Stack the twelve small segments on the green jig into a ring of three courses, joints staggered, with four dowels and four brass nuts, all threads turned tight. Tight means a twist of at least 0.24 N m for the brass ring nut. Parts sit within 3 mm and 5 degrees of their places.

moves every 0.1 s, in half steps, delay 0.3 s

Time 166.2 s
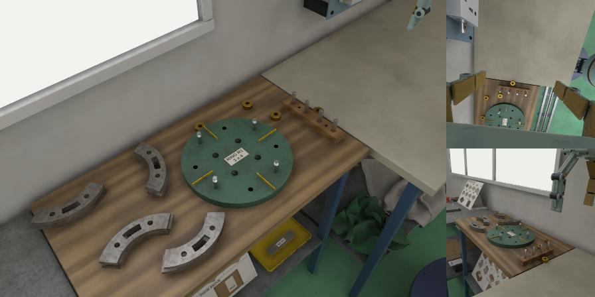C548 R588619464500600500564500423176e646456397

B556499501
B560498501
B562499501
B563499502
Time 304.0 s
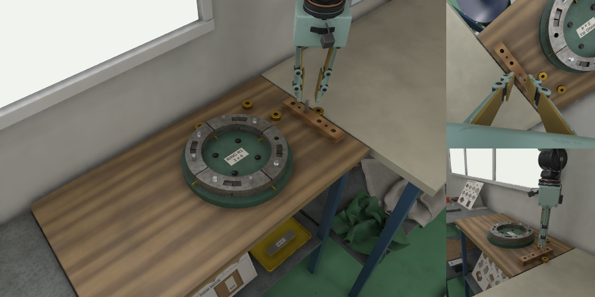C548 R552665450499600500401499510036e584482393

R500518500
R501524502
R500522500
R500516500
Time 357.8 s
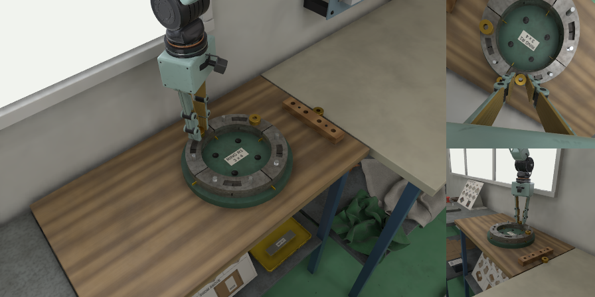C548 R478669424500600500446500416030e540498374

R500502500500580500500
R500502500500580500500
R500502500500580500500
R500502500500580500500
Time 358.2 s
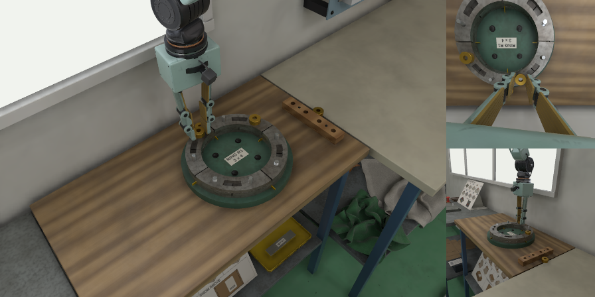C548 R478669424500600500407500462030e540498374

R500502500500580500500
R500502500500580500500
R500502500500580500500
R500502500500580500500
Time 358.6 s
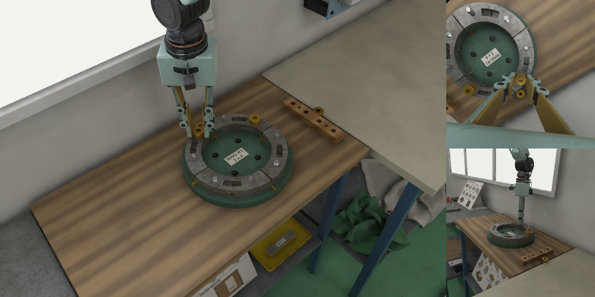C548 R478669424500600500403500523030e540498374

R500502500500580500500
R500502500500580500500
R500502500500580500500
R500502500500580500500
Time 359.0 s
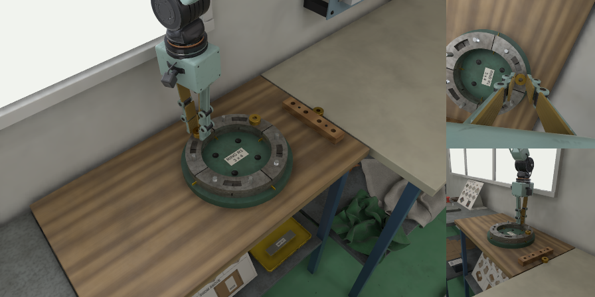C548 R478669424500600500433500574030e540498374

R500502500500580500500
R500500500500580500500
R500500500500576500500
R500500500500566500500
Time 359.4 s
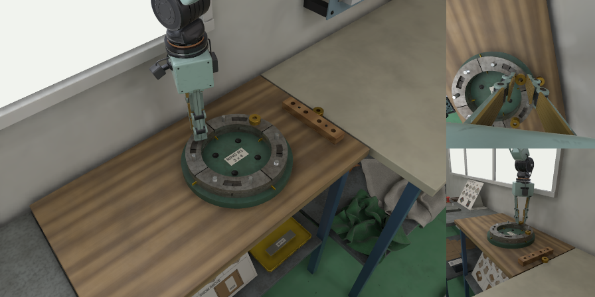C548 R478669424500600500488500599030e540498374

R500500500500550500500
R500500500500526500500
hold
hold
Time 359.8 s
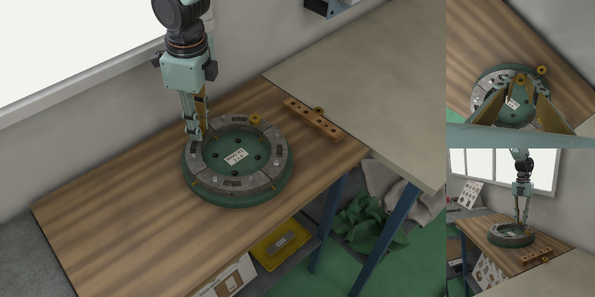C548 R478669424500600500541500591030e540498374

R500502500500500500510
R500502500500500500508
hold
R500500500
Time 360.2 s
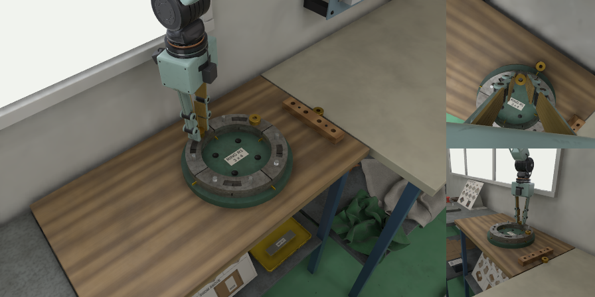C548 R478669424500600500547500588030e540498374

R500498500500498500500
R500500500500480500500
R500500500500458500500
R500500500500438500500
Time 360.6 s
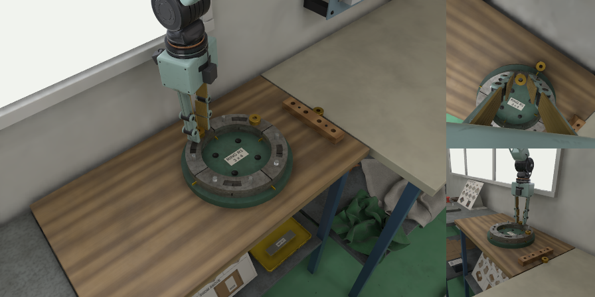C548 R478670424500600500546500589039e540498374

R500500500500426500500
R500500500500422500500
R500500500500420500500
R500500500500420500500
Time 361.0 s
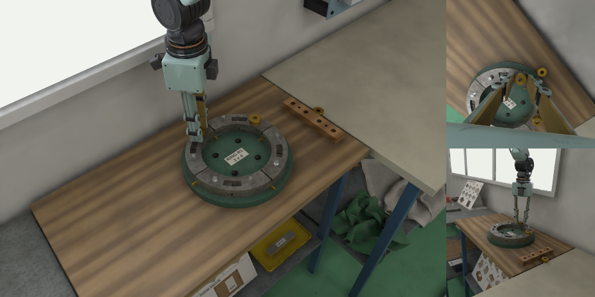C548 R478670424500600500505500600039e540498374

R500500500500420500500
R500500500500420500500
R500498500500420500500
R500500500500420500500
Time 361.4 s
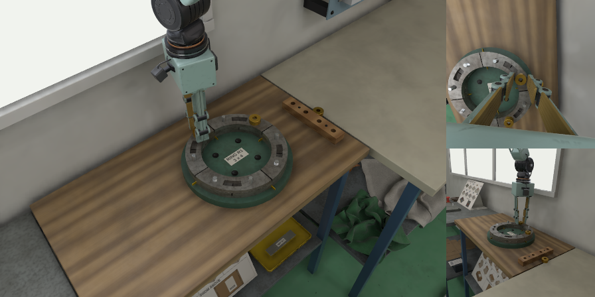C548 R478670424500600500447500585039e540498374

R500500500500420500500
R500500500500420500500
R500500500500420500500
R500500500500420500500
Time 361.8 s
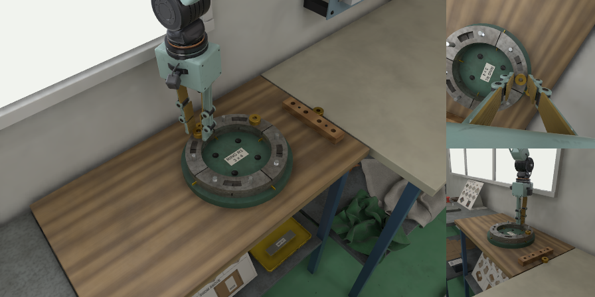C548 R478670424500600500408500539039e540498374

R498500501500420500500
R500500500500422500500
R500500500500422500500
R500500500500420500500
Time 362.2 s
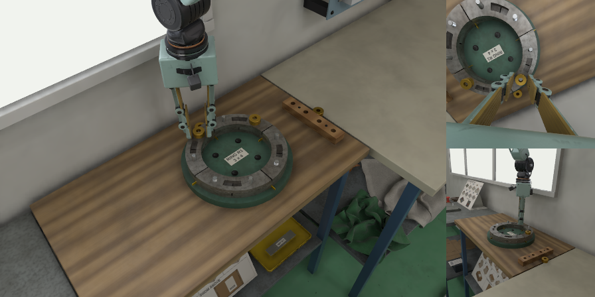C548 R478670424500600500402500478039e540498374

R500500500500420500500
R500500500500420500500
R500500500500420500500
R500500500500420500500
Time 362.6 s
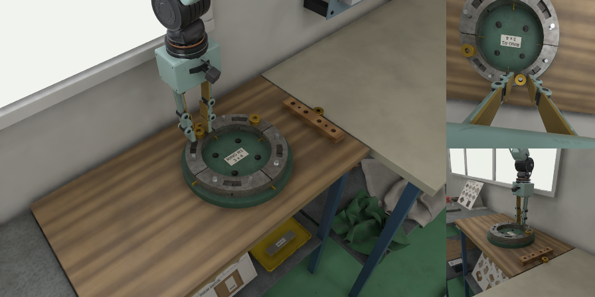C548 R478670424500600500432500427039e540498374

R500500500500420500500
R500500500500420500500
R500500500500420500500
R500500500500420500500
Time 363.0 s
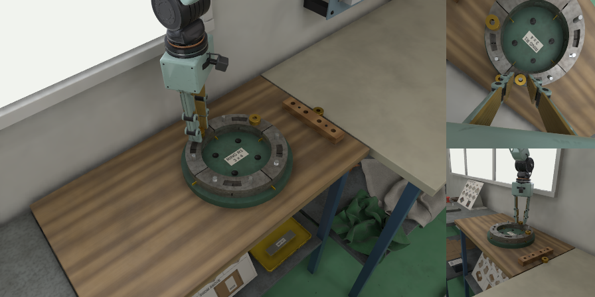C548 R478670424500600500487500401039e540498374

R500500500500420500500
R500500500500420500500
R500500500500428500500
R500500500500438500500
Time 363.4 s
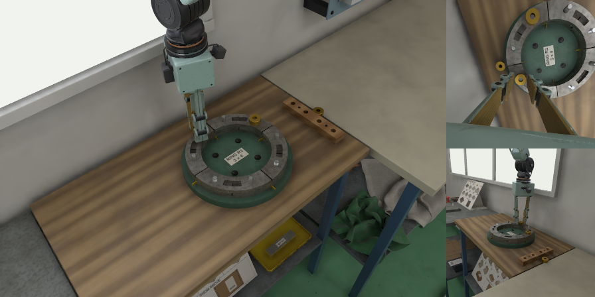C548 R478669424500600500546500411039e540498374

R500500500500456500500
R500500500500480500500
hold
hold
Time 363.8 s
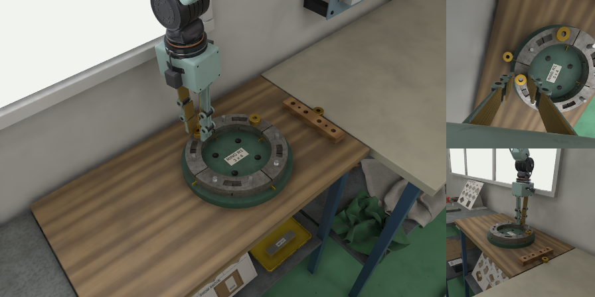C548 R478670424500600500581500442039e540498374

R500500500500500500484
hold
hold
R500500500
R500500500500504500500
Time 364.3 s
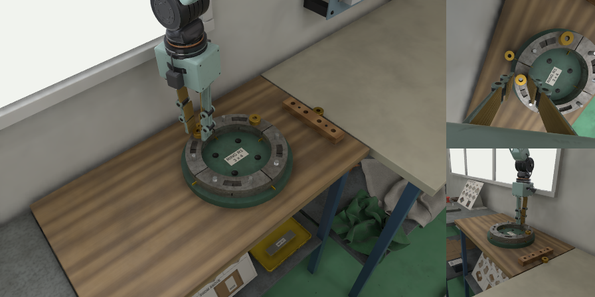C548 R478669424500600500583500444032e540498374

R500500500500524500500
R500500500500546500500
R500500500500564500500
R500500500500576500500
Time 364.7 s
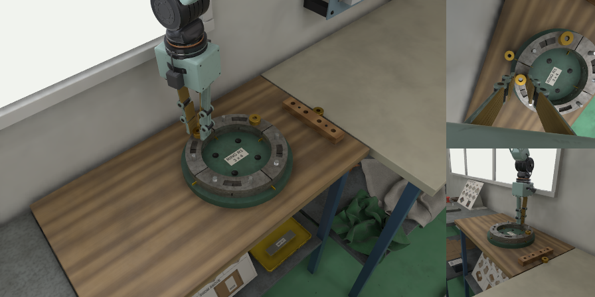C548 R478669424500600500581500441030e540498374

R500500500500580500500
R500500500500580500500
R500500500500580500500
R500500500500580500500
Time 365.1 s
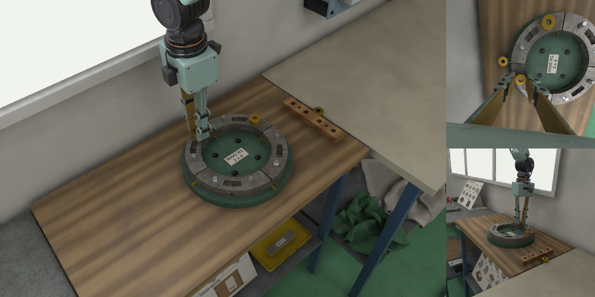C548 R478670424500600500542500409030e540498374

R500500500500580500500
R500500500500580500500
R500500500500580500500
R500500500500580500500
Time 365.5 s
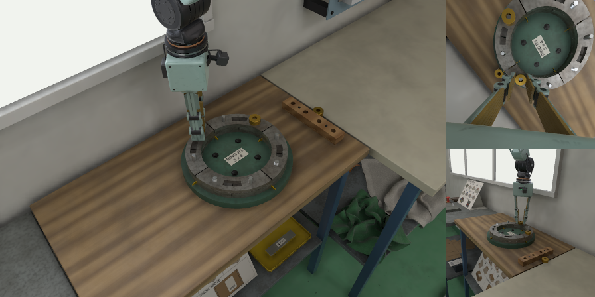C548 R478670424500600500482500402030e540498374

R500500500500580500500
R500500500500580500500
R500500500500580500500
R500500500500580500500
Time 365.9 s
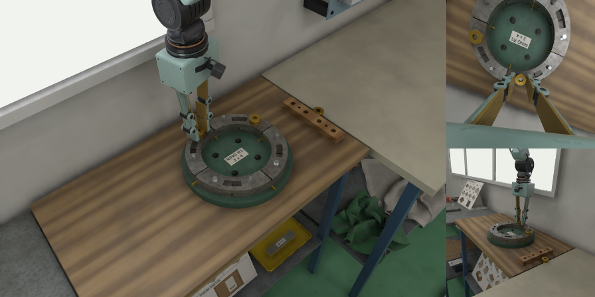C548 R478670424500600500429500430030e540498374

R500500500499580498500
R500502500500580500500
R500502500500580500500
R500502500500580500500
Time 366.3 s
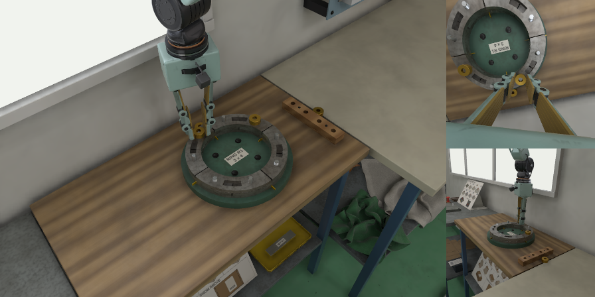C548 R478670424500600500401500484030e540498374

R500502500500580500500
R500502500500580500500
R500502500500580500500
R500502500498580501500
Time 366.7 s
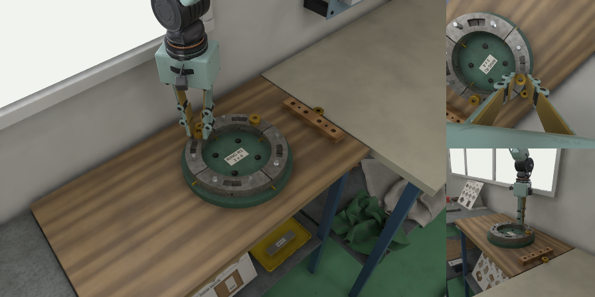C548 R478670424500600500410500543030e540498374

R500502500498580501500
R500502500500580500500
R500502500500580500500
R500502500500580500500
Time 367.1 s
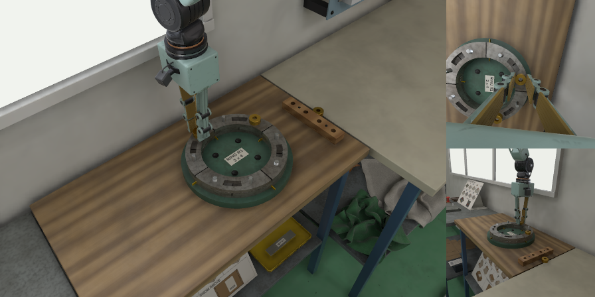C548 R478670424500600500451500587031e540498374

R500502500500580500500
R500502500500572500500
R500502500500560500500
R500502500500538500500
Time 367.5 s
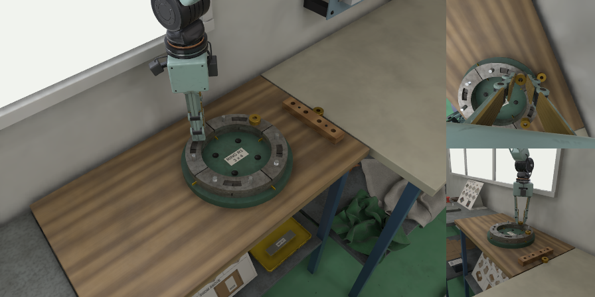C548 R478670424500600500510500599030e540498374

R500502500500516500500
hold
hold
R500502500500498500510
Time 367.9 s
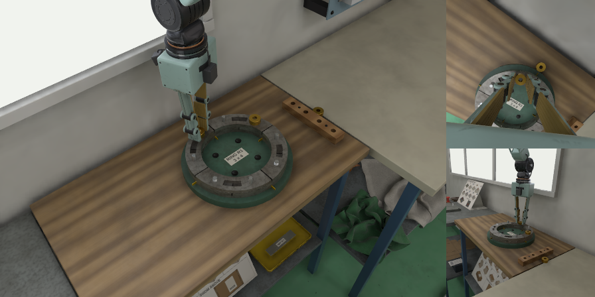C548 R478670424500600500546500589030e540498374

R500502500500498500508
hold
hold
R500498500500494500500
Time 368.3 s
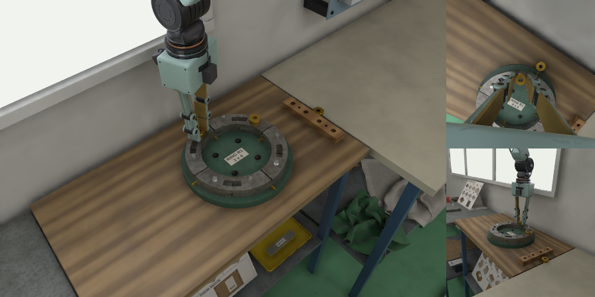C548 R478670424500600500547500588034e540498374

R500498500500472500500
R500500500500450500500
R500500500500432500500
R500500500500424500500
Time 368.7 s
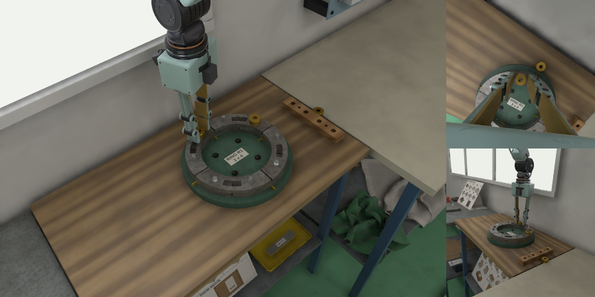C548 R478670424500600500543500590039e540498374

R500500500500420500500
R500500500500420500500
R500500500500420500500
R500498500500420500500
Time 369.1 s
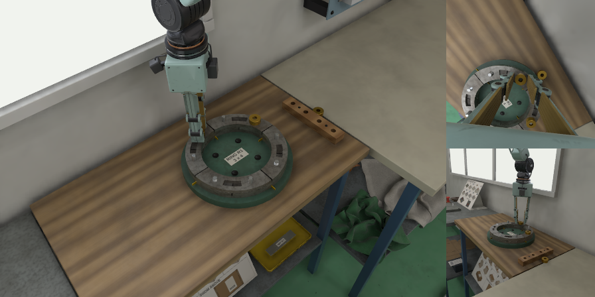C548 R478670424500600500492500600039e540498374

R500500500500420500500
R500500500500420500500
R500500500500420500500
R498500501500420500500
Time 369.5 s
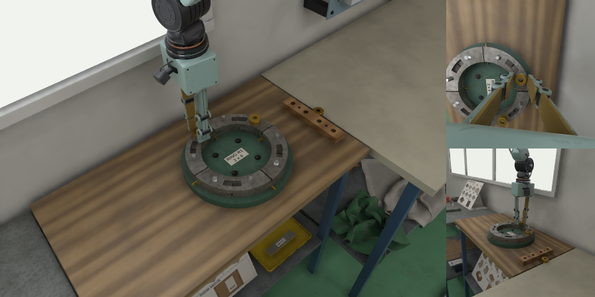C548 R478670424500600500436500577039e540498374

R498500501500420500500
R500500500500420500500
R502500499500420500500
R500500500500420500500
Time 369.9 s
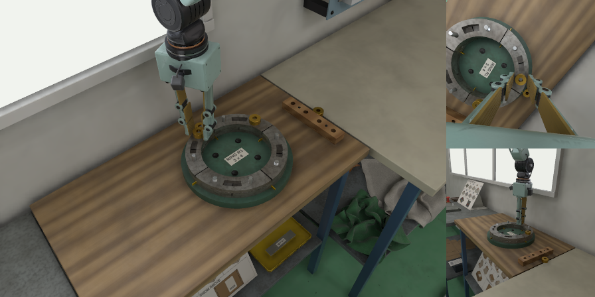C548 R478670424500600500403500526039e540498374

R500500500500420500500
R500500500500420500500
R500500500500422500500
R500500500500422500500
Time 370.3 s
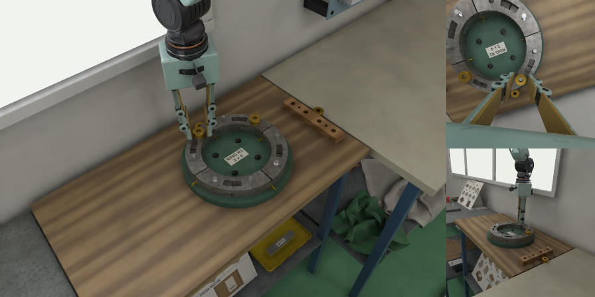C548 R478670424500600500406500465039e540498374

R500500500500420500500
R500500500500420500500
R500500500500420500500
R500500500500420500500
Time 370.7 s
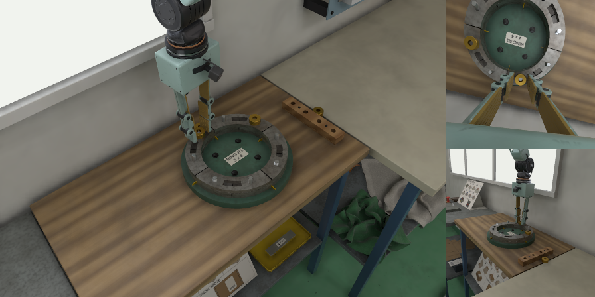C548 R478670424500600500443500418039e540498374

R500500500500420500500
R500500500500420500500
R500500500500420500500
R500500500500420500500
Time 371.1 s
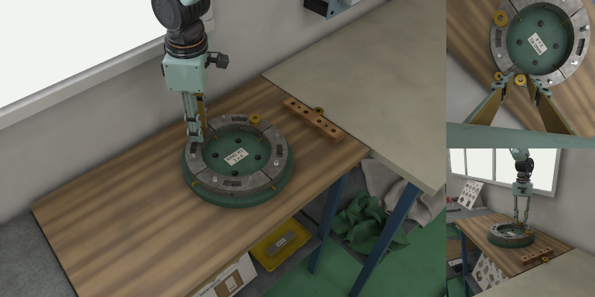C548 R478670424500600500501500400039e540498374

R500500500500422500500
R500500500500430500500
R500500500500444500500
R500500500500466500500
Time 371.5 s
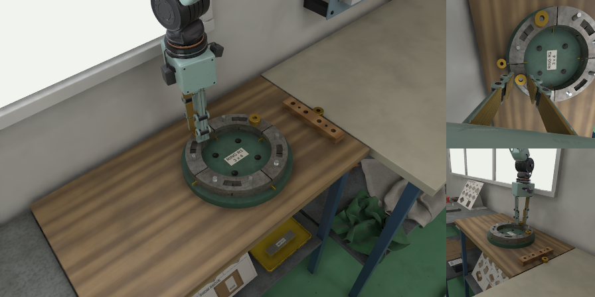C548 R478670424500600500558500419039e540498374

hold
hold
R502500499500502500484
hold
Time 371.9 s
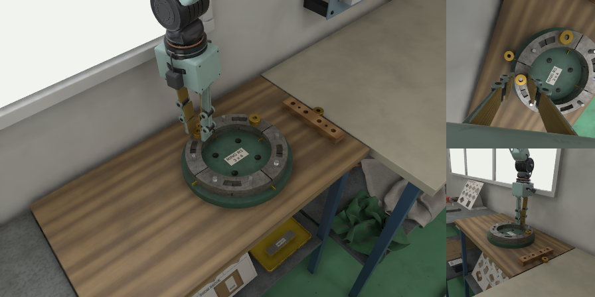C548 R478670424500600500583500444039e540498374

R500500500
hold
R500500500500502500500
R500500500500520500500
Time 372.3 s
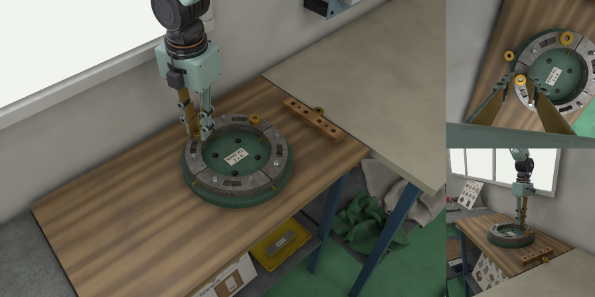C548 R478670424500600500582500443031e540498374

R500500500500544500500
R500500500500564500500
R500502500500574500500
R500502500500578500500
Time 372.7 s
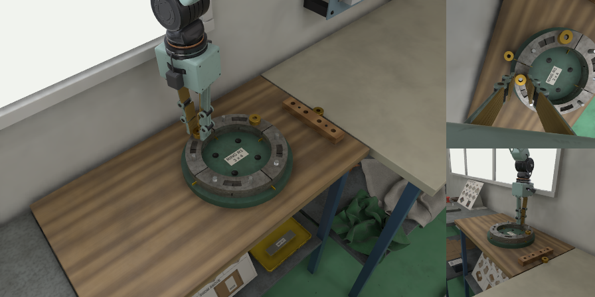C548 R478670424500600500576500435030e540498374

R500502500500580500500
R500502500500580500500
R500502500500580500500
R500502500500580500500
